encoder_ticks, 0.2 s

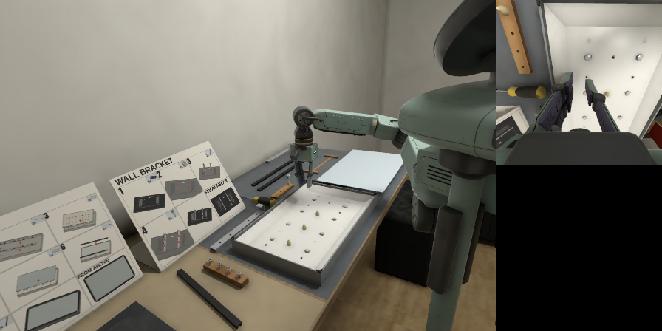R joints 43 104 -74 104 -72 102 -55, 678 92 100, -1 0 -100, -86 -51 0, 21. Torso joints 548. Base. Camera -188 630 548, 88 -33 -34, -38 -92 -9
2539,3230,1210,3237,1233,3206,1420,21,548,0,0,2048

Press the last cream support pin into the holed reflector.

2491,3253,1147,3085,1211,3186,1306,21,549,0,0,2048
